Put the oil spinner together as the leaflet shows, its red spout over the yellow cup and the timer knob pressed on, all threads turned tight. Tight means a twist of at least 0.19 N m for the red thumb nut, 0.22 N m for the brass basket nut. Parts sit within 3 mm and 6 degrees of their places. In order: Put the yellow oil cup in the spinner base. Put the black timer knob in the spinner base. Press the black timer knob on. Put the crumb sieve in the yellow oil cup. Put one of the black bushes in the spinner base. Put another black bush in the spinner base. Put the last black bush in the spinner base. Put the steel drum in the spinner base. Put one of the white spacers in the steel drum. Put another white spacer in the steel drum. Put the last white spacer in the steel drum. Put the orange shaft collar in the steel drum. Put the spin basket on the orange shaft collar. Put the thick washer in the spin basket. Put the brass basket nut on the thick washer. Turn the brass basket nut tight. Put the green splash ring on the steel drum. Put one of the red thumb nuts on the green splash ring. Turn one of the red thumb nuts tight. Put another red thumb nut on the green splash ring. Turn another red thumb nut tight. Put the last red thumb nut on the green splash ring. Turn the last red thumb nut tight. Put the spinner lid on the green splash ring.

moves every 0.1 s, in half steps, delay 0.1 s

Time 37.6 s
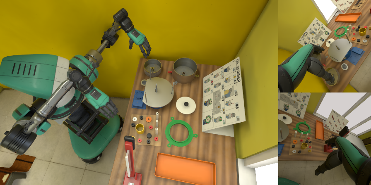C560 R447691345501600500581500442096t515488623i521606624m504606625r487607622l472604602e370664298 L484697435500600499419501559096t515512623i521394624m504394625r487393622l472396602e435716489

hold
L500492496500502500500
L502482488500504500500
L508466472500510500500
L514452454500516500500
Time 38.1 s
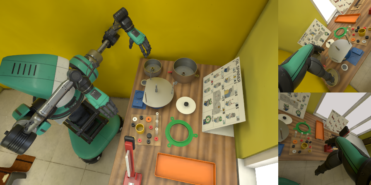C560 R447691345501600500581500442096t515488623i521606624m504606625r487607622l472604602e370664298 L485694434500600499420501561096t515512623i521394624m504394625r487393622l472396602e437715488

L518446436500520500500
L520446424500520500500e558452442
L520450418502522500500e548450444
R498498500 L520454416500522498500
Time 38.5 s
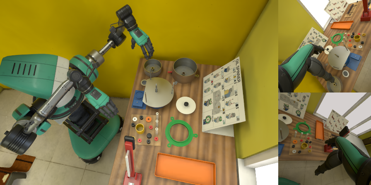C560 R447692345501600500581500442096t515488623i521606624m504606625r487607622l472604602e370664298 L489684421499600499429500571096t515512623i521394624m504394625r487393622l472396602e449707479

L522466418500520498500
L524476418500520498500
L520490434500516500500
L512500454500512500500
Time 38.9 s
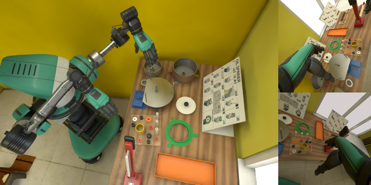C560 R447691345501600500581500442096t515488623i521606624m504606625r487607622l472604602e370664298 L493677404500600500441500581096t515512623i521394624m504394625r487393622l472396602e457698468

L506504476
hold
hold
hold
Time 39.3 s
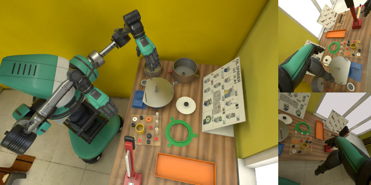C560 R447691345501600500581500442096t515488623i521606624m504606625r487607622l472604602e370664298 L495678400500600500444500583096t515512623i521394624m504394625r487393622l472396602e458696464

hold
R498494500 L498494500
R496482502e504492500 L496480502498502498500e484472514
R496466504498500498500e504480500 L494464504e472446524
R496452504e502466504 L492450506e464426528
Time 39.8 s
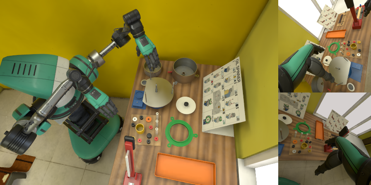C560 R447690345500600500581500442096t515488623i521606624m504606625r487607622l472604602e370664298 L495677400500600500444500583096t515512623i521394624m504394625r487393622l472396602e458694465

R494444504e498462506 L494446504e468422520
R498444502e498460508 L498444502e472422514
R500448500e496458508 L502448500e474426512
R502456500e494458506 L502454498e476434512
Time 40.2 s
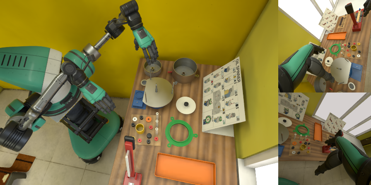C560 R446679346502600499581498442096t515488623i521606624m504606625r487607622l472604602e370656299 L493665401501600499444502583096t515512623i521394624m504394625r487393622l472396602e451679469

R500458498e492458506 L500458500e478438512
R500456500e494460506 L500458500e480440510
R500456500e494460506 L500458500e482440508
R500460500e494460506 L500458498e482440508
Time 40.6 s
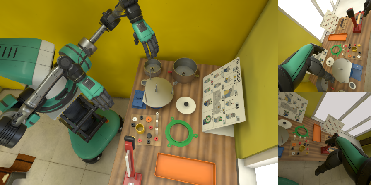C560 R446670346501600499581499442096t515488623i521606624m504606625r487607622l472604602e369648301 L494656401501600499444501583096t515512623i521394624m504394625r487393622l472396602e446665471

R502460498e494460504 L502460500e482440508
R502458498e496460504 L502458500e482436506
R502456498e496460506 L502456498e480432504
R502462498502500500500e496464504 L502460498502500500500e480436504
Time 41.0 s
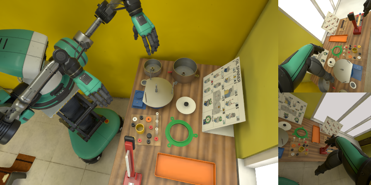C560 R446661345501600499581499442096t515488623i521606624m504606625r487607622l472604602e368640302 L494647400501600499444501583096t515512623i521394624m504394625r487393622l472396602e443653472

R502472498e498470500 L502472498e484446506
R502486498e500480498 L502486498e488462508
Re502494498 L502498498e492482506
R502502500500500502500
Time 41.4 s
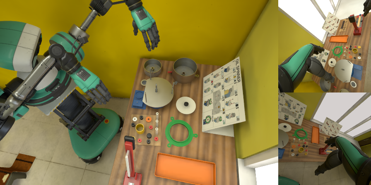C560 R447655345501600500581499442096t515488623i521606624m504606625r487607622l472604602e367633302 L494641400501600500444501583096t515512623i521394624m504394625r487393622l472396602e439641473

L502500500
R500496500
hold
R496494498
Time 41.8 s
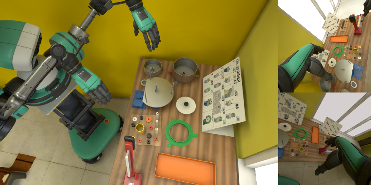C560 R447656345500600500581500441096t515488623i521606624m504606625r487607622l472604602e368634302 L495642400500600500444501583096t515512623i521394624m504394625r487393622l472396602e439641473

R490486488498500496500
R482478474494502494500
R468468452490504490500
R454460432488506486500
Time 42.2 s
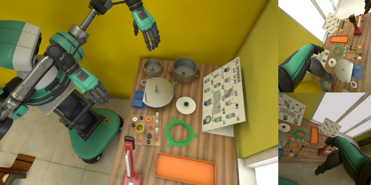C560 R445654343503600499581497441096t515488623i521606624m504606625r487607622l472604602e366633301 L495642400500600500444501583096t515512623i521394624m504394625r487393622l472396602e439641473

R442458416486508484500
R438464410484508484500
R438468406484508484500
R438472406484508484500
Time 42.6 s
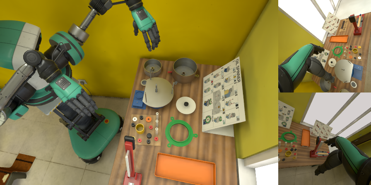C560 R436646326513599489577483438096t515488623i521606624m504606625r487607622l472604602e352633291 L495642400500600500444501583096t515512623i521394624m504394625r487393622l472396602e439641473

R438476406484508484500
R438478406484508484500
R438480406484506486500
R438484406486506486500
